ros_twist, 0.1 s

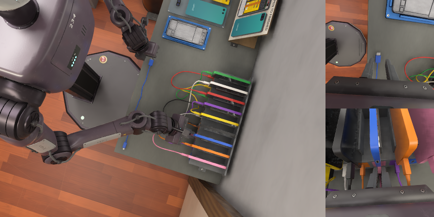R 523 -109 36, 66 1 -75, 2 -100 0, 8. L 263 143 60, 23 0 -97, 97 1 23, 28. Base. Camera 429 -171 1334, -4 10 -99, 95 31 0

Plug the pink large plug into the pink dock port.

right_twist: {linear: {x: 0.009, y: -0.001, z: -0.001}, angular: {x: 0.00, y: 0.00, z: 0.00}}
right_gripper: {position: 0.000}
left_twist: {linear: {x: 0.000, y: 0.000, z: 0.000}, angular: {x: 0.00, y: 0.00, z: 0.00}}
left_gripper: {position: 0.028}
cmd_vel: {linear: {x: 0.000, y: 0.000}, angular: {z: 0.00}}
